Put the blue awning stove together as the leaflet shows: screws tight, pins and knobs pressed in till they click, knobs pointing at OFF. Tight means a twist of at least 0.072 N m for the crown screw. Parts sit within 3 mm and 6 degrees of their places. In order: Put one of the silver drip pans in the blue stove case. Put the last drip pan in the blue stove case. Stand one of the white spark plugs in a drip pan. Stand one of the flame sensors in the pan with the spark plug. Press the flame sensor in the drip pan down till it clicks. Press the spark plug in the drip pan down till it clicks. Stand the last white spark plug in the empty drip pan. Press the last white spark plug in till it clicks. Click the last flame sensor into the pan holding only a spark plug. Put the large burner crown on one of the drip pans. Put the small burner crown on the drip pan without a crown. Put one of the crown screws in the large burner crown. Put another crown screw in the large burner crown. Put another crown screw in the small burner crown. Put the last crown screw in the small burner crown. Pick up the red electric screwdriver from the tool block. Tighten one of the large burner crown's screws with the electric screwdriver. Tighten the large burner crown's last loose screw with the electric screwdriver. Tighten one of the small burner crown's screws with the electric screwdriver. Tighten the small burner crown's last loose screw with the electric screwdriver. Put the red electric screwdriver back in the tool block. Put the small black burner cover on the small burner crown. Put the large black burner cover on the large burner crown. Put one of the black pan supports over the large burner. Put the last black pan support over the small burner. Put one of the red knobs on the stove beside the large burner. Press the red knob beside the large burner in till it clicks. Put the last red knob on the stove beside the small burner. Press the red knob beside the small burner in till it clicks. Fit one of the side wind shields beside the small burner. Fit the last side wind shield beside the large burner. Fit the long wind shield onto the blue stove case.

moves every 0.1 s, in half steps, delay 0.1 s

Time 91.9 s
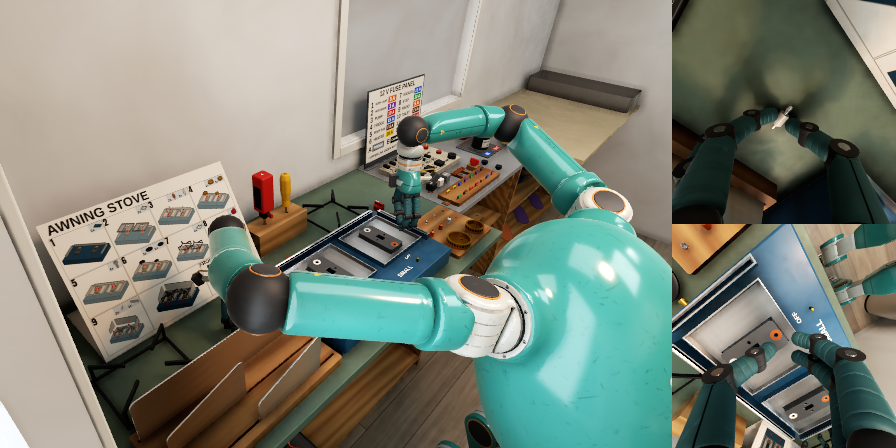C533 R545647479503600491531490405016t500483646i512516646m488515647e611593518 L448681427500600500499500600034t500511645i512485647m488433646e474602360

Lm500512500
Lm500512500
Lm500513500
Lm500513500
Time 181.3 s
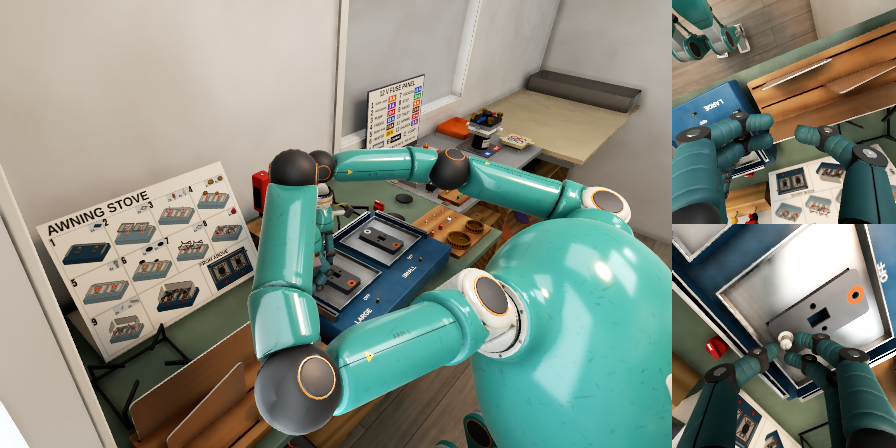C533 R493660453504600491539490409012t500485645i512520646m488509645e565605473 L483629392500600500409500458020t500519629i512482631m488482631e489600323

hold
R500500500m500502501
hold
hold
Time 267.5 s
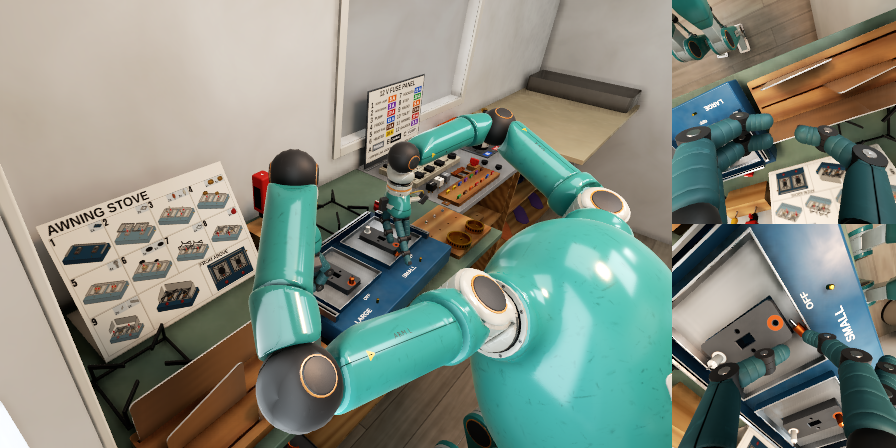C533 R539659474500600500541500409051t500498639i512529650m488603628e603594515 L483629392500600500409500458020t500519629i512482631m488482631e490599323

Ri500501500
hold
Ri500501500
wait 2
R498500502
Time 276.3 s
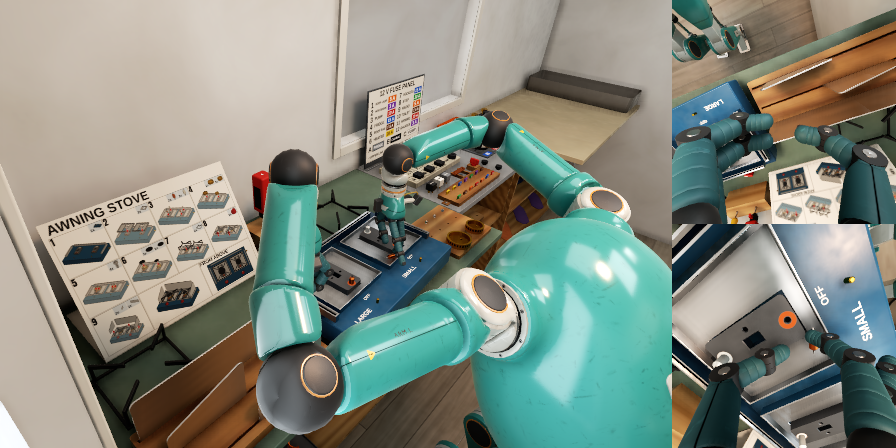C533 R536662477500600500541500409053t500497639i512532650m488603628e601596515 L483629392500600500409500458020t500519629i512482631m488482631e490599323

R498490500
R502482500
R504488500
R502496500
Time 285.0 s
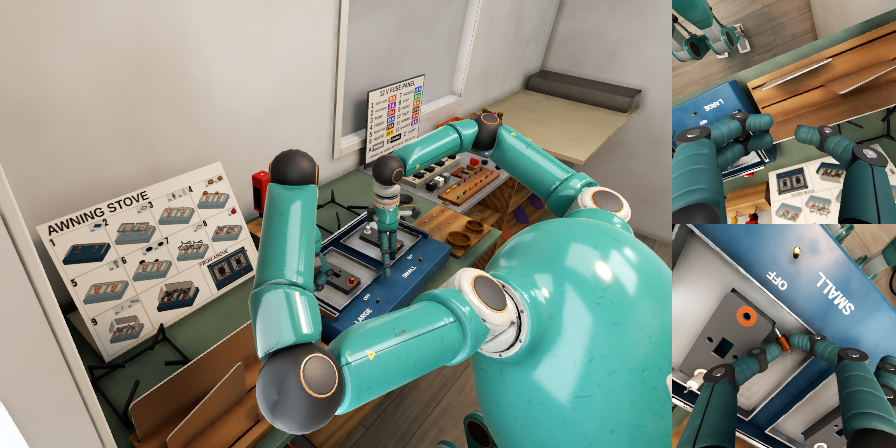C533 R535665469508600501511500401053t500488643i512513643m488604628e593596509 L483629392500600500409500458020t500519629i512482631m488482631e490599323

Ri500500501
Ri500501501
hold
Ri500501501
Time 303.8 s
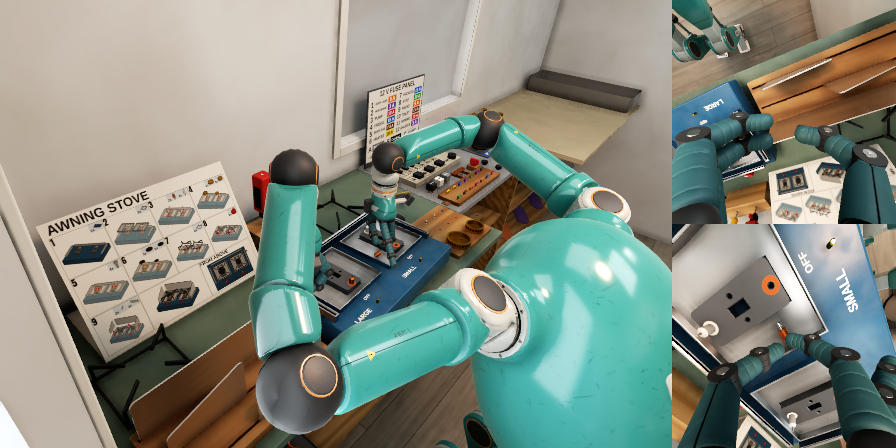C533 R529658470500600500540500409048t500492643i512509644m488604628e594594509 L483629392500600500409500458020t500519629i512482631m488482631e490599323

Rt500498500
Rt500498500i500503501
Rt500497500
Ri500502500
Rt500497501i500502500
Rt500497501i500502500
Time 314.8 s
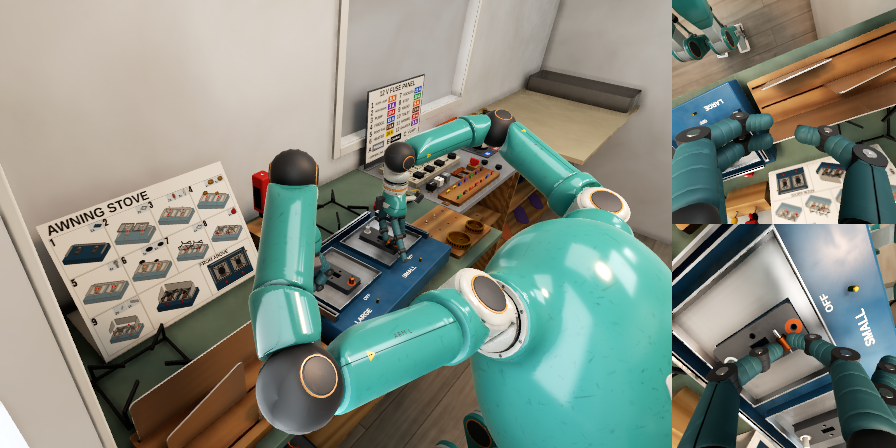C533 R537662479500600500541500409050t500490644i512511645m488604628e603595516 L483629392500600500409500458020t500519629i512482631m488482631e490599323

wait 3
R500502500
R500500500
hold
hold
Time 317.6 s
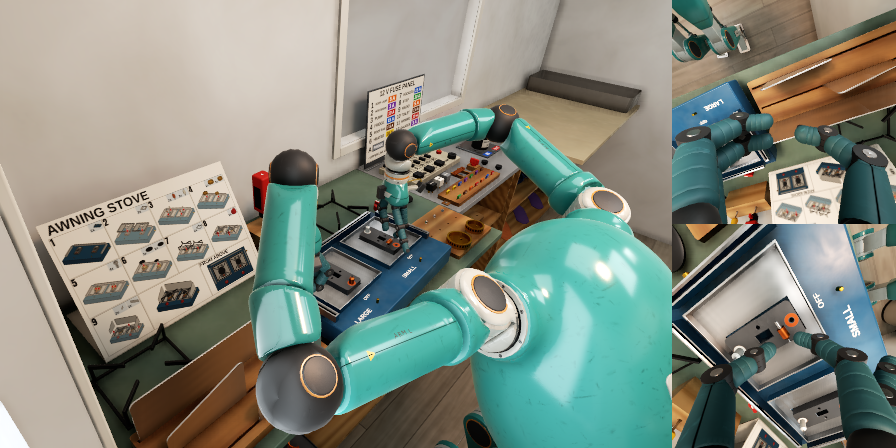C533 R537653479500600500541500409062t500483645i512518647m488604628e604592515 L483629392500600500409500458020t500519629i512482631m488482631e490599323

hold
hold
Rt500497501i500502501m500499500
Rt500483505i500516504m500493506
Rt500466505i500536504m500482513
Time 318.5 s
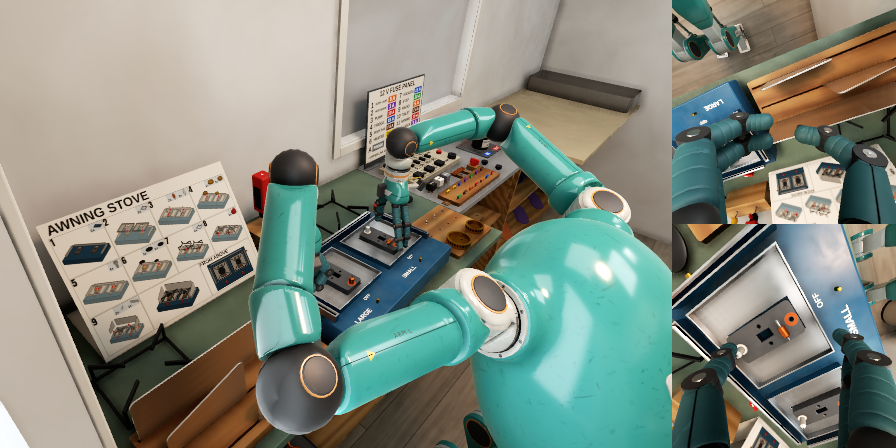C533 R537653479500600500541500409121t500433648i512566649m488576647e604591515 L483629392500600500409500458020t500519629i512482631m488482631e490599323

hold
Rm500504497
R500506498500498500500t500510500i500492500m500492498
R500516496500496500500t500513500i500489500m500489498
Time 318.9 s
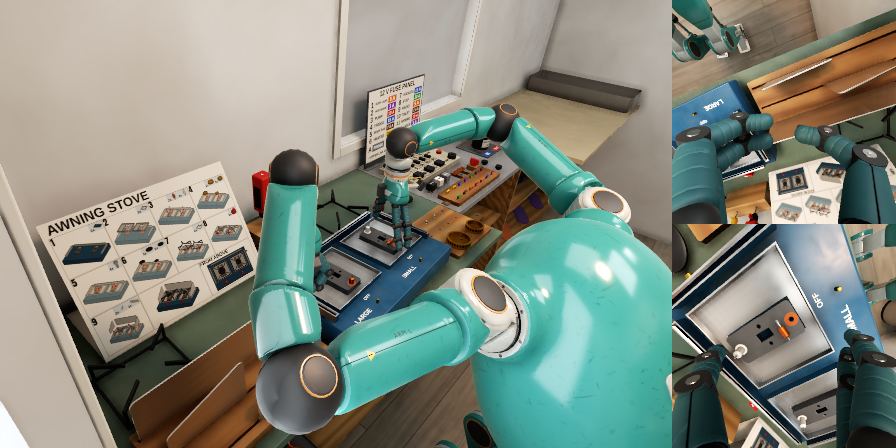C533 R537653479500600500541500409126t500425645i512573647m488573649e604591515 L483629392500600500409500458020t500519629i512482631m488482631e490599323

R500516494t500512500i500489499
R500508498t500508499i500490499m500495497
R500502500t500506500i500490500m500492499
Rt500506500i500488500m500489500
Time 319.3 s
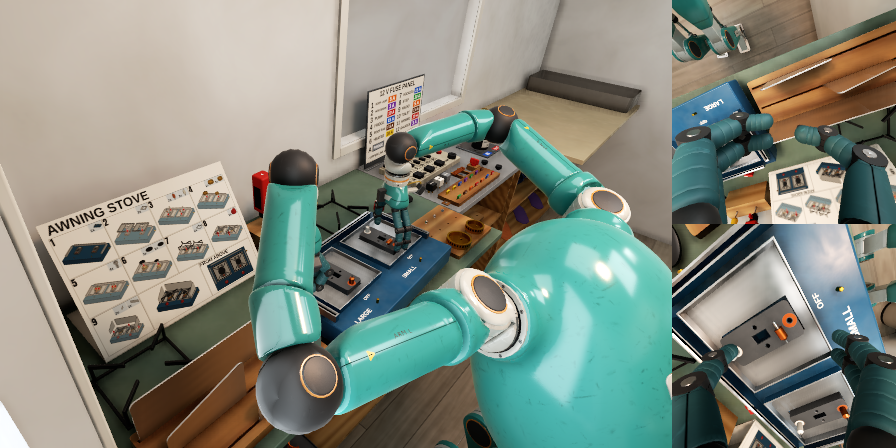C533 R537655478500600500542500409102t500440645i512559647m488561647e604593515 L483629392500600500409500458020t500519629i512482631m488482631e490599323

Rt500506500i500488500m500488500
Rt500507500i500489498m500489500
Rt500507500i500488492m500489495
Rt500507500i500488487m500488491
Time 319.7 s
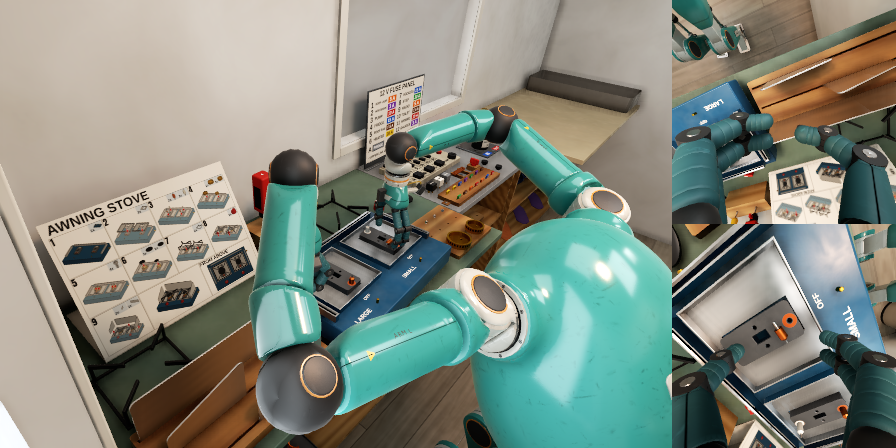C533 R537655478500600500542500409081t500448645i512545646m488547647e604593515 L483629392500600500409500458020t500519629i512482631m488482631e490599323

Rt500508498i500488486m500487485
Rt500508495i500489491m500489488
Rt500509491i500490495m500490492
Rt500510488i500490499m500490497
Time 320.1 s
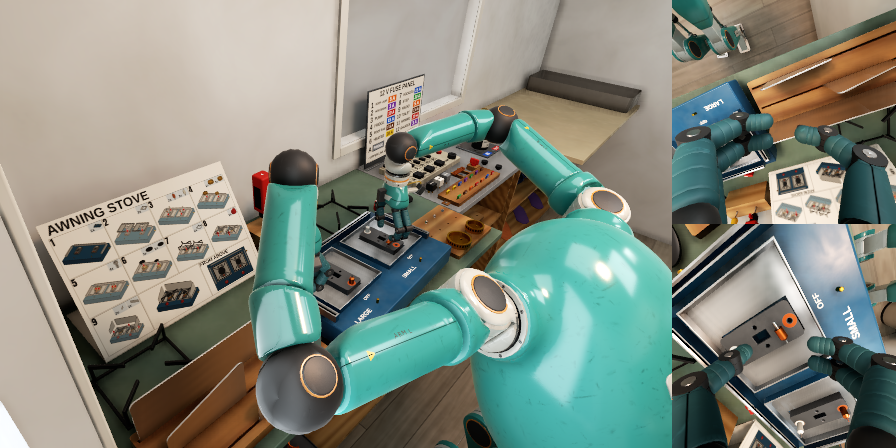C533 R537655478500600500542500409055t500458642i512529631m488531632e604593515 L483629392500600500409500458020t500519629i512482631m488482631e490599323

Rt500511488i500488499m500489499
Rt500509492i500490500m500488500
Rt500507497i500495500m500495500
Rt500506499i500497500m500495500
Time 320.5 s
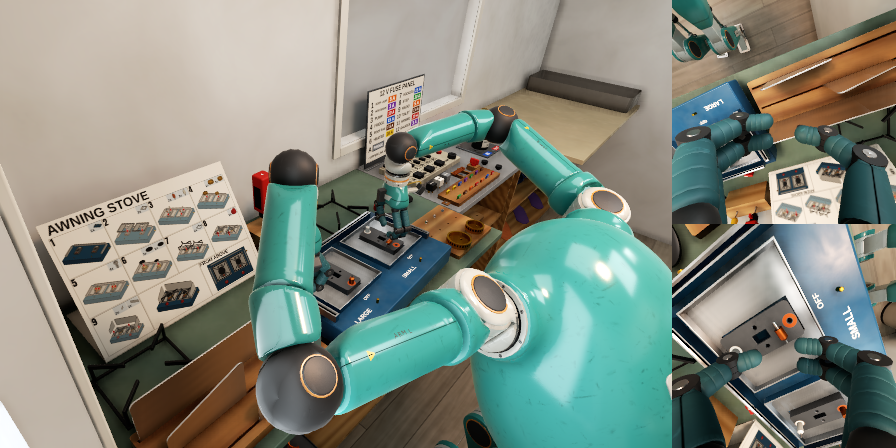C533 R537655479500600500542500409031t500470629i512517630m488519631e604593515 L483629392500600500409500458020t500519629i512482631m488482631e490599323

Rt500505500
Rt500508500
hold
Rt500506500
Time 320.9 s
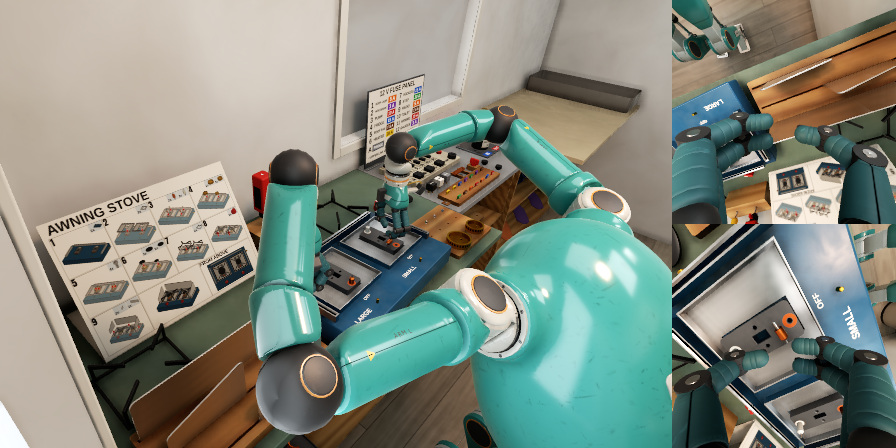C533 R537655479500600500542500409021t500478629i512515630m488516630e604593515 L483629392500600500409500458020t500519629i512482631m488482631e490599323

Rt500505500
Rt500500499i500499500m500499500
Rt500504497i500496498m500496498
Rt500501500i500499500m500499500
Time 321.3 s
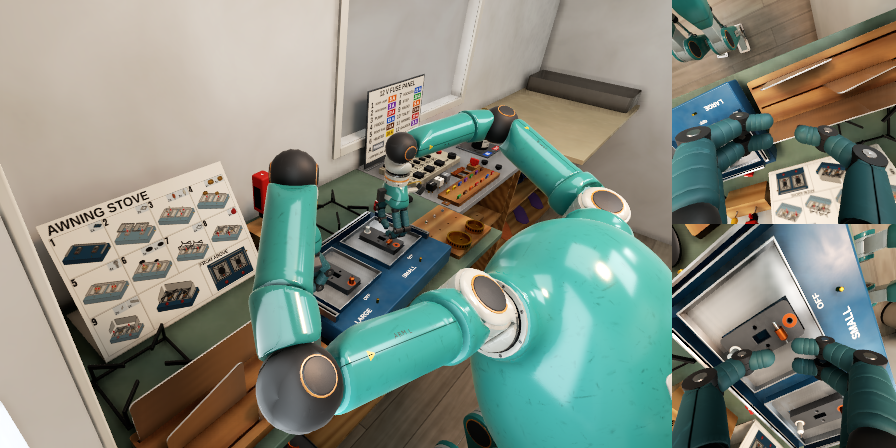C533 R537655478500600500542500409016t500482629i512515630m488515630e604593515 L483629392500600500409500458020t500519629i512482631m488482631e490599323

Rt500504499i500497499m500497499
R500502500t500500502i500502501m500502501
R500514500t500500501
R500530500
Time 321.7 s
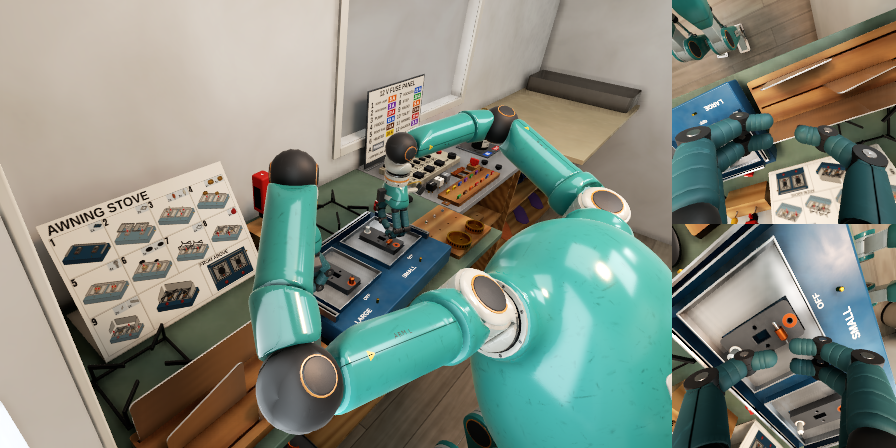C533 R537656479500600500542500409012t500484629i512513630m488513630e604593515 L483629392500600500409500458020t500519629i512482631m488482631e490599323

R500536500
R500534500
R500530500
R500524502
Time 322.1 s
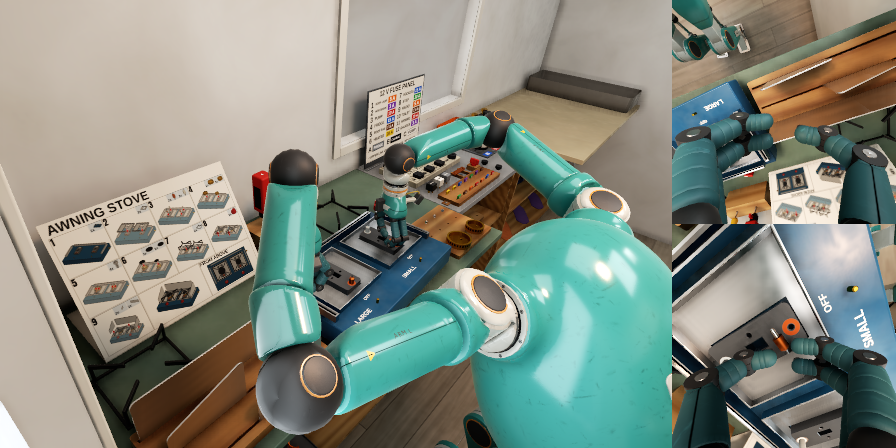C533 R537664478500600500542500409014t500484629i512515630m488515630e603597516 L483629392500600500409500458020t500519629i512482631m488482631e490599323

R500514502
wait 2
R500502500
R500504500
hold
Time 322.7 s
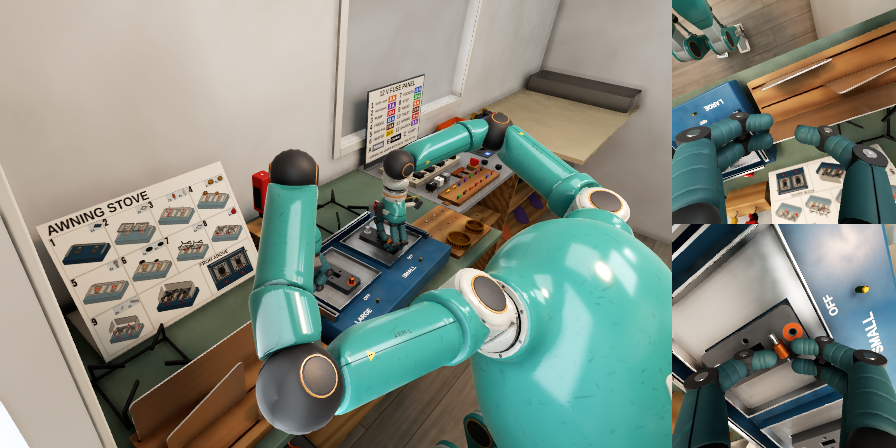C533 R537666479500600500542500409014t500484629i512515630m488515630e603598516 L483629392500600500409500458020t500519629i512482631m488482631e490599323

hold
Rt500505500i500496500m500495500
hold
Ri500496500
Rt500501500i500496500m500495500
Rt500499500i500500501m500499500
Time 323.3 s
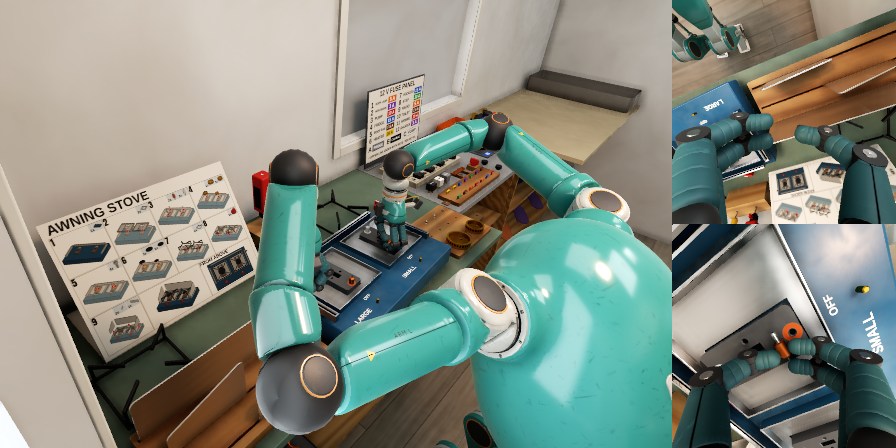C533 R537666479500600500542500409006t500488629i512512630m488511630e603598516 L483629392500600500409500458020t500519629i512482631m488482631e490599323

Rt500500499i500500499
hold
Rt500502499i500499500m500499500
hold
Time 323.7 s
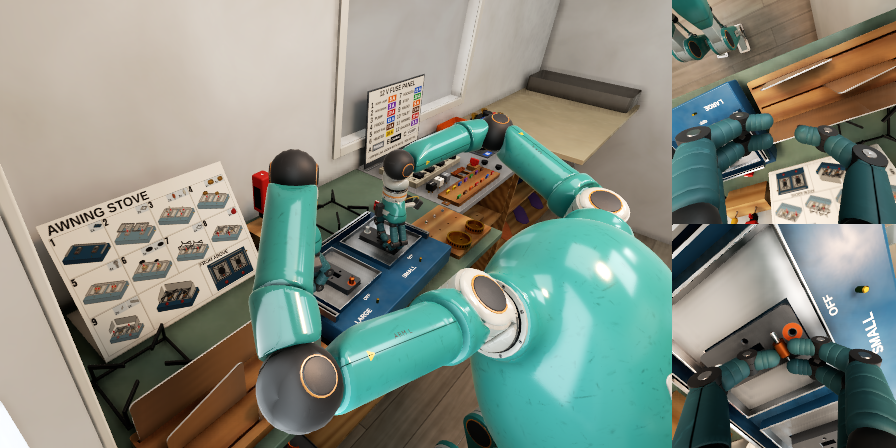C533 R537666479500600500542500409006t500487629i512512630m488510630e603598516 L483629392500600500409500458020t500519629i512482631m488482631e490599323

Rm500499500
hold
Rm500502500
Rm500502501
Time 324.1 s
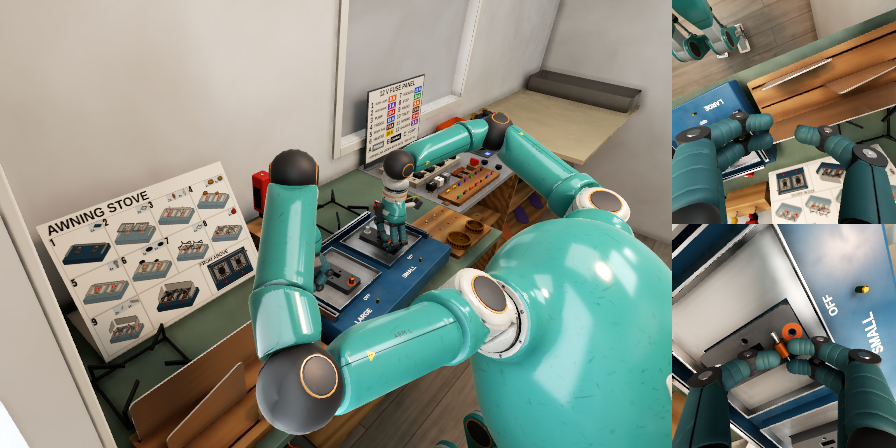C533 R537666479500600500542500409006t500488629i512511630m488510630e603598516 L483629392500600500409500458020t500519629i512482631m488482631e490599323

Rm500503502
hold
hold
hold
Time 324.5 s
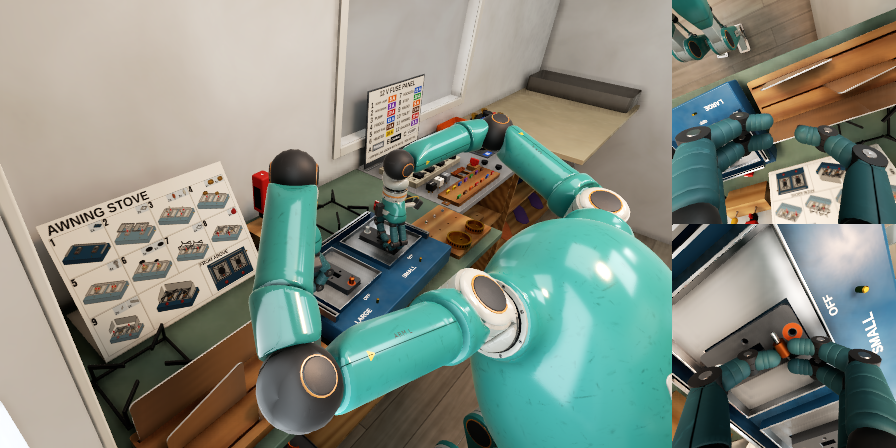C533 R537666479500600500542500409006t500488629i512511630m488511630e603598516 L483629392500600500409500458020t500519629i512482631m488482631e490599323

hold
hold
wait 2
R500498500
R500492500
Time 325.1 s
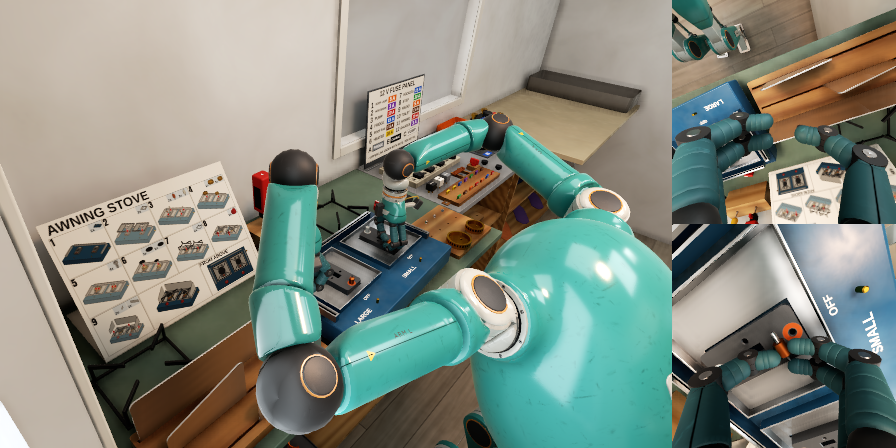C533 R537666479500600500542500409006t500488629i512511630m488511631e603598516 L483629392500600500409500458020t500519629i512482631m488482631e490599323

R500488500m500503501
R500488500m500503501
Rm500503501
Rm500503501
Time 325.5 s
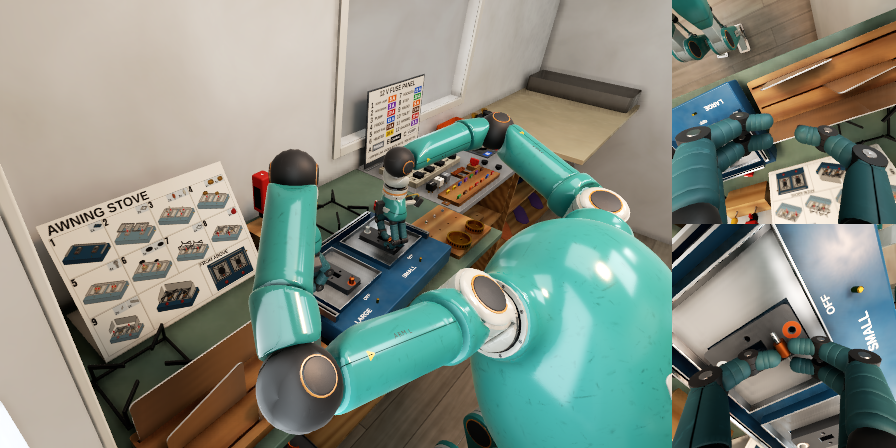C533 R537664479500600500542500409007t500488629i512512631m488514632e603597516 L483629392500600500409500458020t500519629i512482631m488482631e490599323

Rm500503501
Rm500503501
hold
hold
R498492500498498502500
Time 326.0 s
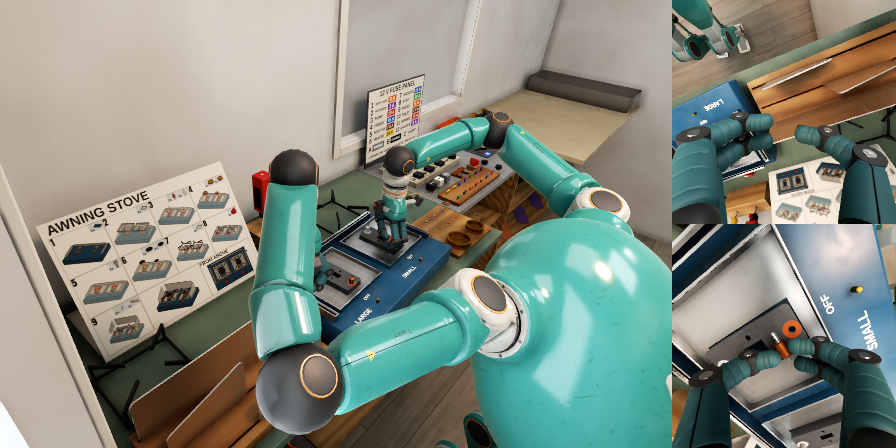C533 R537664479500600500542500409009t500488629i512512631m488518634e603597516 L483629392500600500409500458020t500519629i512482631m488482631e490599323

R498484498496498504500
R496484494486500510500
R496490490478500518500
R494494490472500522500
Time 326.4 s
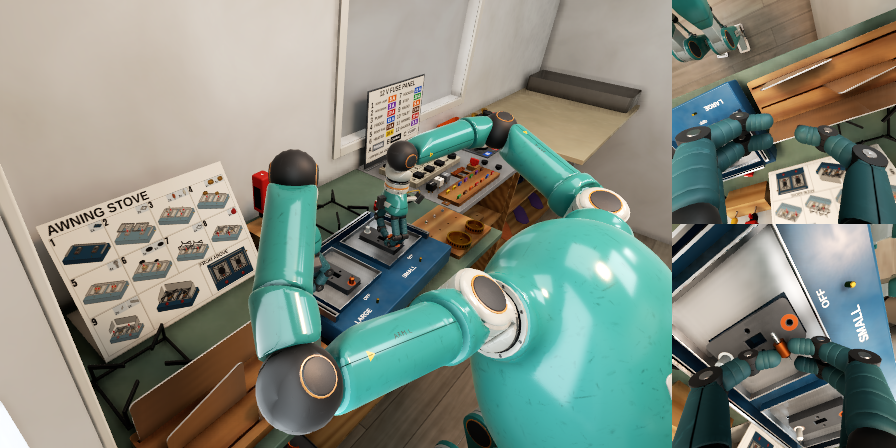C533 R536661477494600493543496410009t500488629i512512631m488518634e605597517 L483629392500600500409500458020t500519629i512482631m488482631e490599323

R494494488470500522500e544524524
R494496488470500522500e546522522
R492494486472500524500e544528522
R494496488472500522500
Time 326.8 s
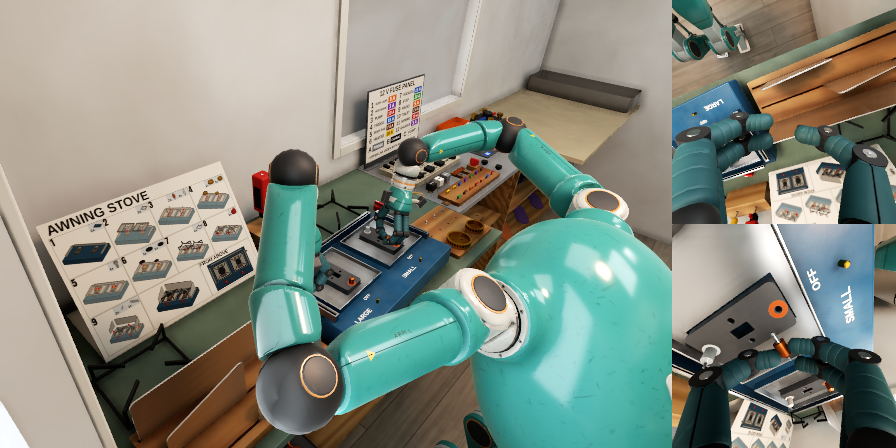C533 R535659474478593471544483412009t500488629i512512631m488518634e615602523 L483629392500600500409500458020t500519629i512482631m488482631e490599323

R494496488470500522500
R494498488470500522500
R494500488474500520500
R496506492482500514500
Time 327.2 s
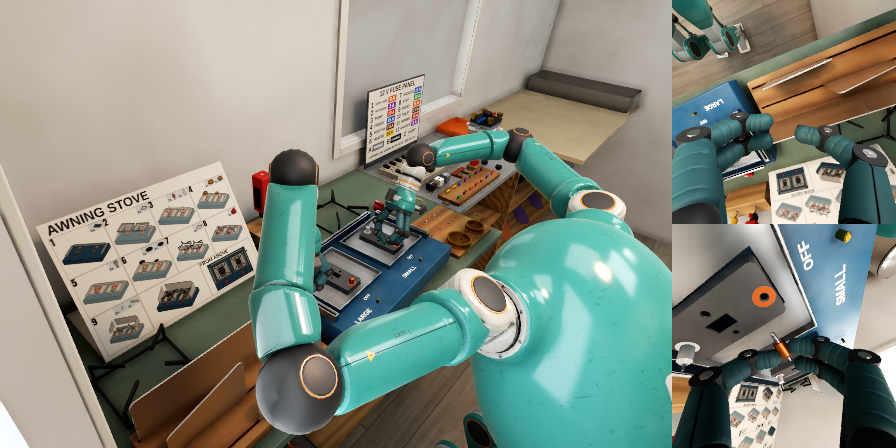C533 R533658471464580452548471417009t500488629i512512631m488518634e624611526 L483629392500600500409500458020t500519629i512482631m488482631e490599323

R496514496492500508500
R498522498496500504500
R500524500
R504518504500500500500
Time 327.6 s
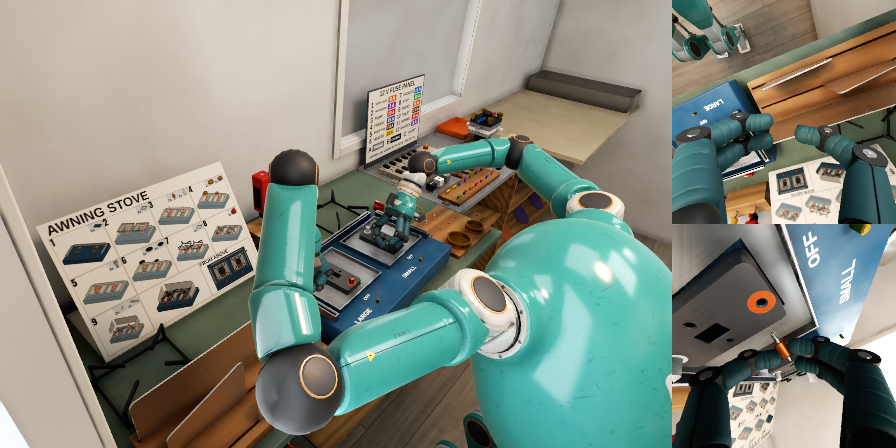C533 R532661470460574446550469419009t500488628i512512631m488518634e627616527 L483629392500600500409500458020t500519629i512482631m488482631e490599323

R506508506
R506500508
R506496508
R508494510
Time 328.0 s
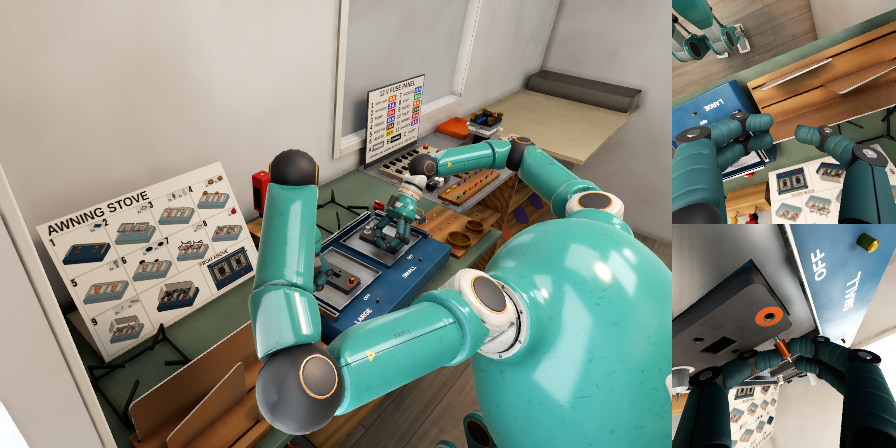C533 R533662471460574447550469419009t500488628i512512631m488518634e628618528 L483629392500600500409500458020t500519629i512482631m488482631e490599323

R508494510
R508496510
R508496510
R504494504
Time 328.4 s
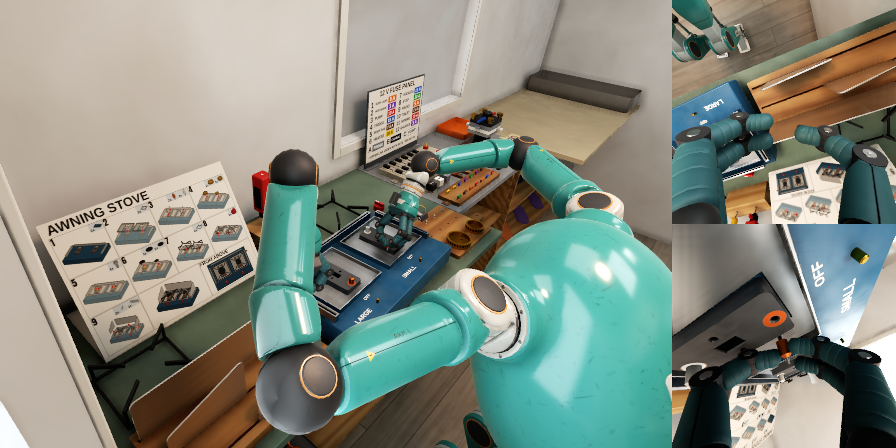C533 R535661473460574447550469419010t500488629i512512631m488518634e630617528 L483629392500600500409500458020t500519629i512482631m488482631e490599323

R500490500
R498486496
R496486496
R496486496
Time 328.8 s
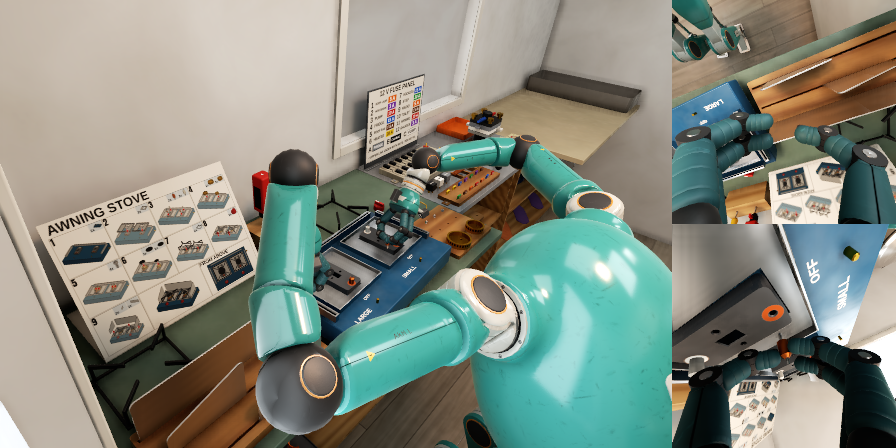C533 R535659473460574447550469419010t500488629i512512631m488518634e631616528 L483629392500600500409500458020t500519629i512482631m488482631e490599323

R498488498
R498488498
R498488498
R498492498
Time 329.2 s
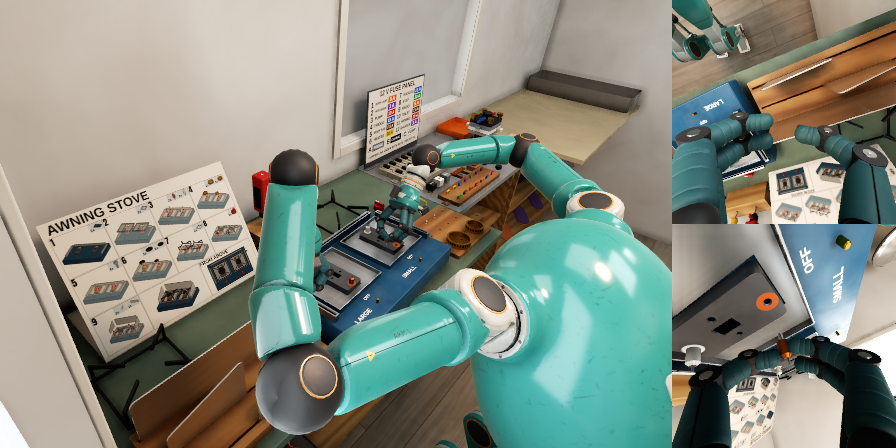C533 R535656473460574447550469419010t500488629i512512631m488518634e630615528 L483629392500600500409500458020t500519629i512482631m488482631e490599323

hold
hold
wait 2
R502478502500502500500
R510456508500506500500
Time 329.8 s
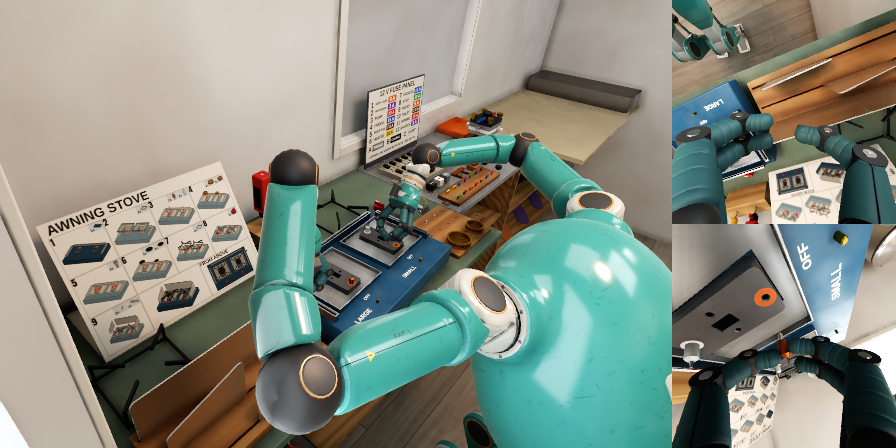C533 R534655473460575447550469419010t500488629i512512631m488518634e630615528 L483629392500600500409500458020t500519629i512482631m488482631e490599323

R530450530502516500500
R550460552504524498500
R564476564504530498500
R568492568504532498500
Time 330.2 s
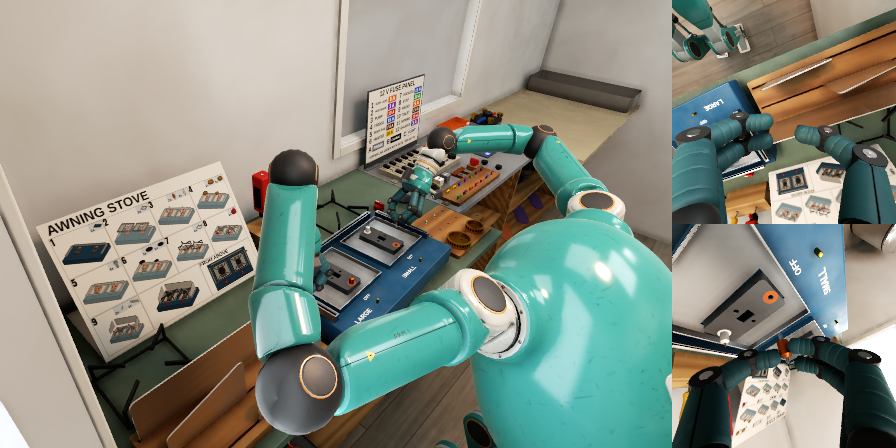C533 R544646483452576456535471411010t500488629i512512631m488518634e645607528 L483629392500600500409500458020t500519629i512482631m488482631e490599323

R568510568504532496500
R566524566506532496500e590484480
R562540562506532496500e580484476
R556554556504532494500
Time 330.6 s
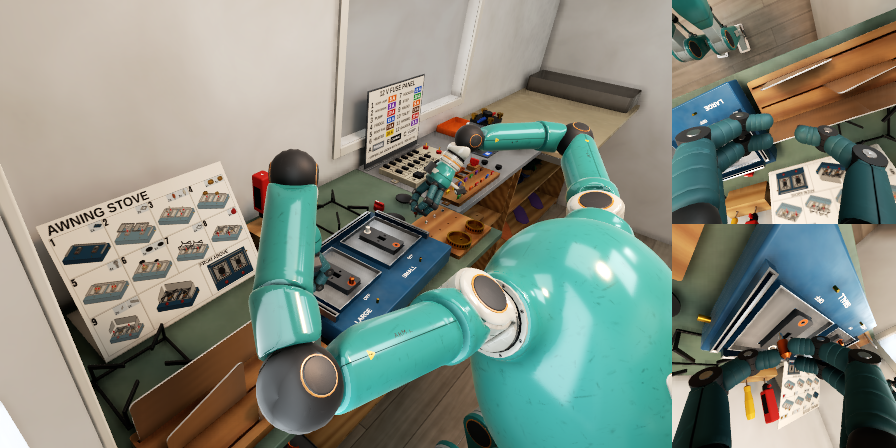C533 R556649496446579471514474404010t500488629i512512631m488518634e661605525 L483628392500600500409500458020t500519629i512482631m488482631e490599323

R550564550504530494500
R546568548504530496500
R546572546504530496500
R544566542504528494500
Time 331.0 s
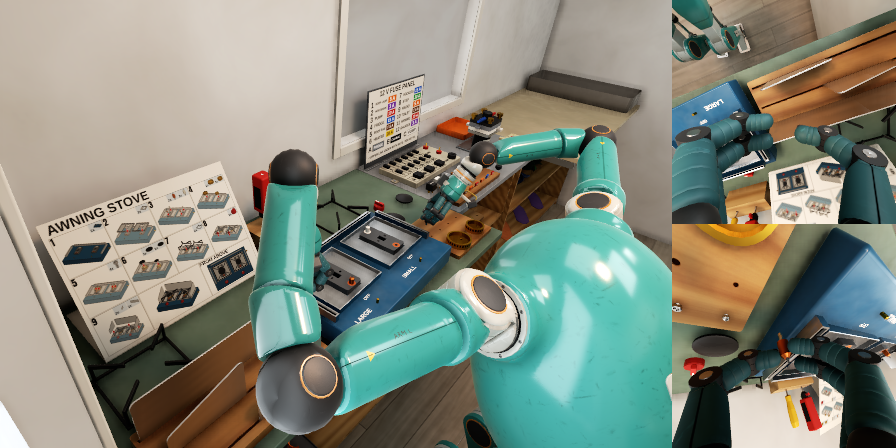C533 R566664508443581486490476403010t500488629i512512631m488518634e673604520 L483629392500600500409500458020t500519629i512482631m488482631e490599323

R534554534504522496500
R524538524504516498500
R514520512502508498500
hold
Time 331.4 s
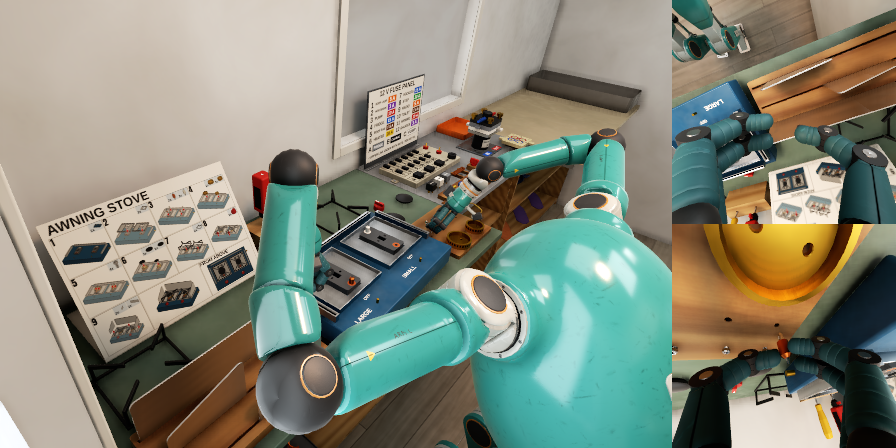C533 R573674515444582496475479406010t500488629i512512631m488518634e679605518 L483629392500600500409500458020t500519629i512482631m488482631e490599323

hold
hold
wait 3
R498504500
R496506500
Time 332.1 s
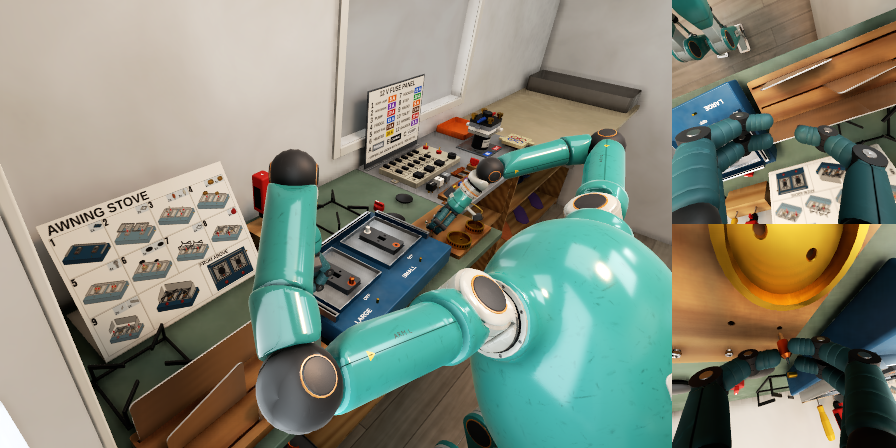C533 R573675515444583496475479406010t500488629i512512631m488518634e679606518 L483629392500600500409500458020t500519629i512482631m488482631e490599323

R496508500
R496508500500502500500
hold
hold
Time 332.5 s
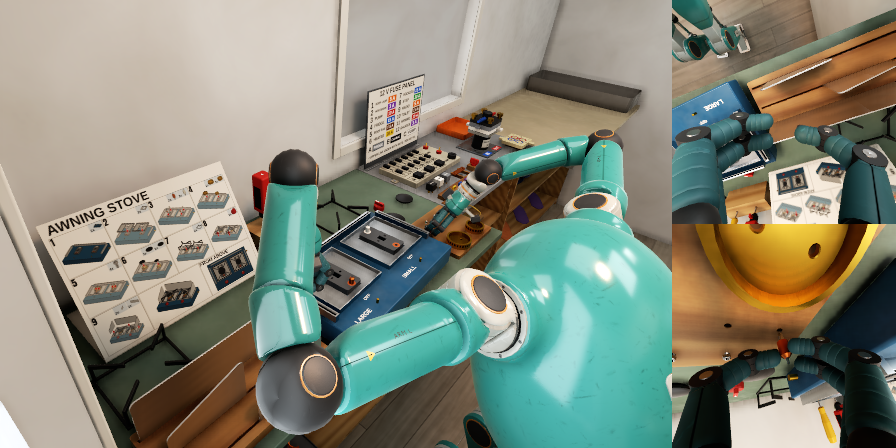C533 R572676515444583497474479406010t500488629i512512631m488518634e678606519 L483629392500600500409500458020t500519629i512482631m488482631e490599323

hold
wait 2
R502504498
R504506498
R502506500
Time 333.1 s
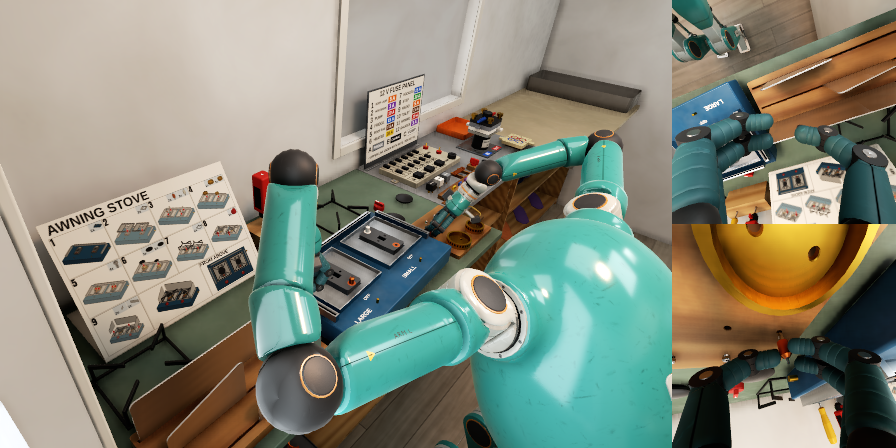C533 R572677515444583497474479406010t500488629i512512631m488518634e678607519 L483629392500600500409500458020t500519629i512482631m488482631e490599323

R500506500
R500508500
R500508500
R500504500
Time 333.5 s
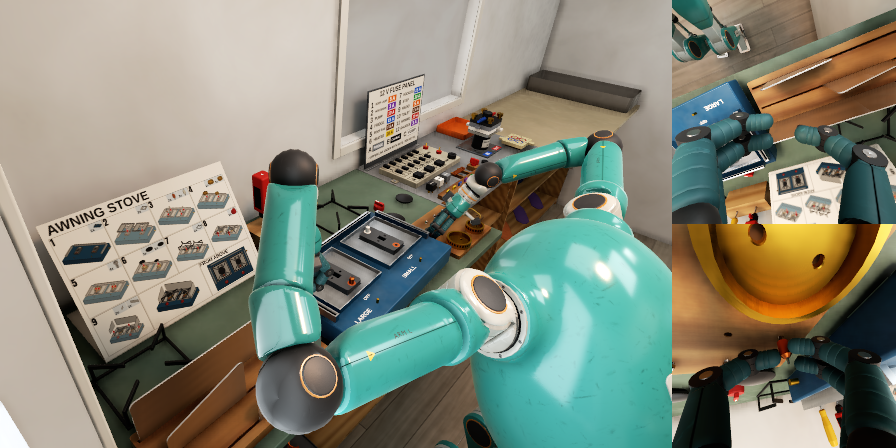C533 R573678515444583497474479406010t500488629i512512631m488518634e678607519 L483629392500600500409500458020t500519629i512482631m488482631e490599323

hold
hold
hold
hold
R500502500
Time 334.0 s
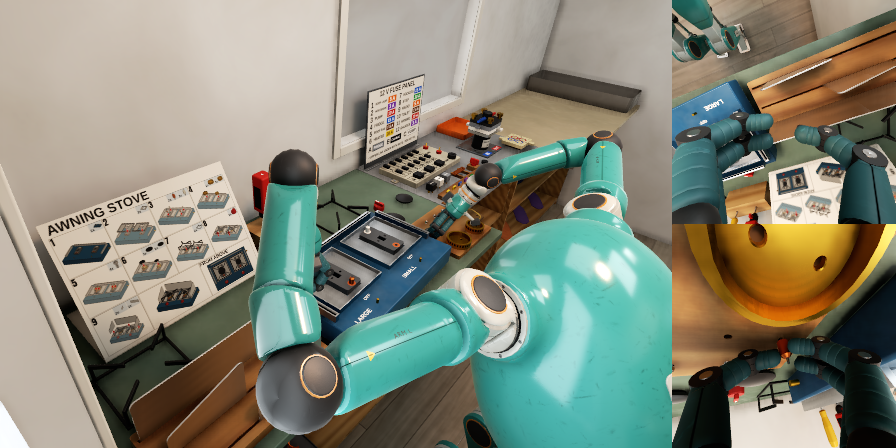C533 R573679515444583497474479406010t500488629i512512631m488518634e678607519 L483629392500600500409500458020t500519629i512482631m488482631e490599323

R500504500
hold
hold
Rm500502501
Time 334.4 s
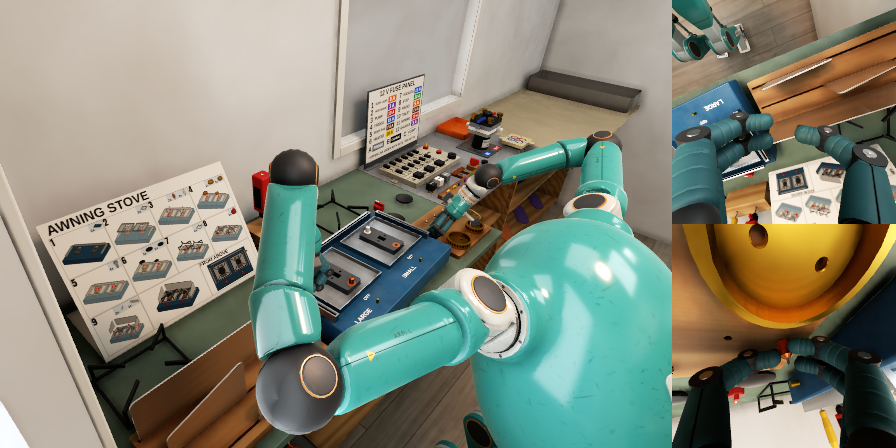C533 R573679515444583497474479406009t500488629i512512631m488518634e678607519 L483629392500600500409500458020t500519629i512482631m488482631e490599323

Ri500499500m500501500
Rt500499500i500501500
Rt500497500i500502500m500502499
Rt500496500i500504500m500503500
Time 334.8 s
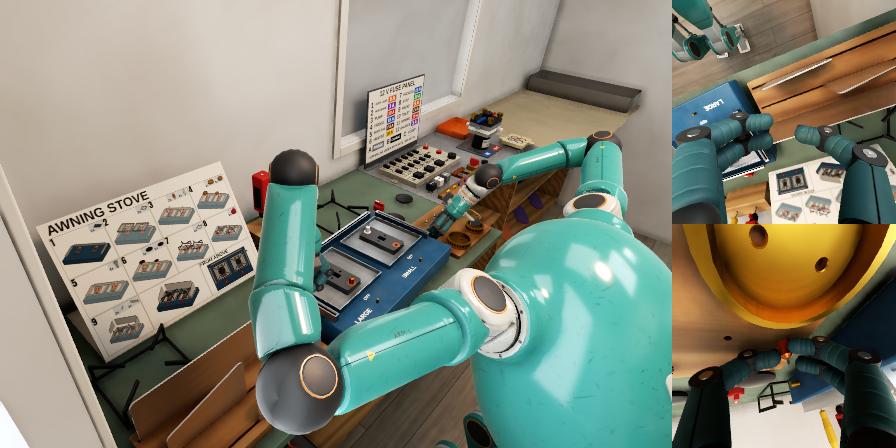C533 R573679515444583497474479406011t500488629i512512631m488519634e678607519 L483629392500600500409500458020t500519629i512482631m488482631e490599323

Rt500495500i500505500m500505500
Rt500496501i500505500m500500499
Rt500497501m500498498
Rt500498501m500496498
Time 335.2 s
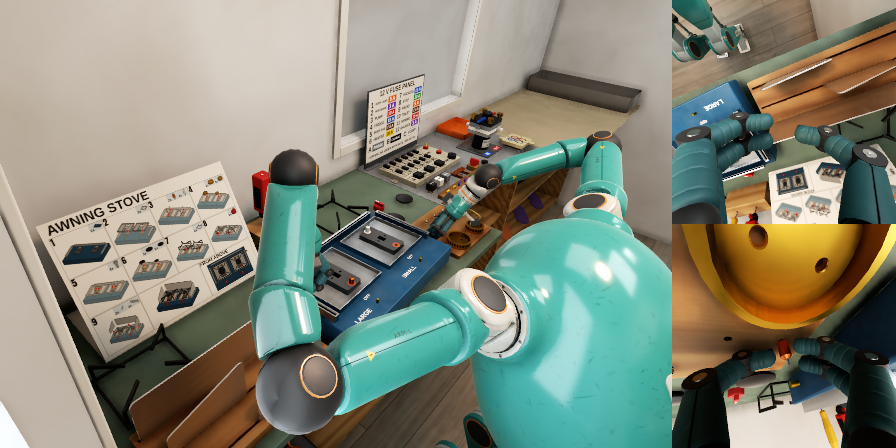C533 R573679515444583497474479406020t500483629i512517631m488522633e678608519 L483629392500600500409500458020t500519629i512482631m488482631e490599323

Rm500497498
Rt500499500
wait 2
R500486500
R500470500
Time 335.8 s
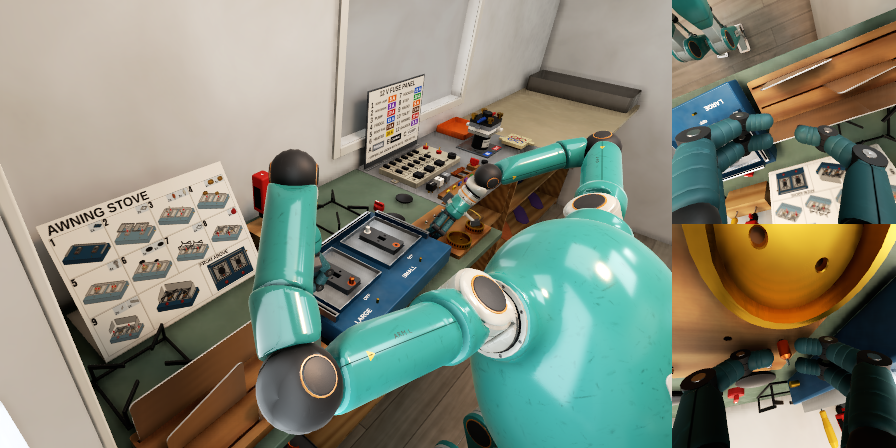C533 R573679515444583497474479406020t500481630i512518631m488518631e678608519 L483629392500600500409500458020t500519629i512482631m488482631e490599323

R498464500
R498466500500500498500
R498472500500500490500
R498478500500500478500
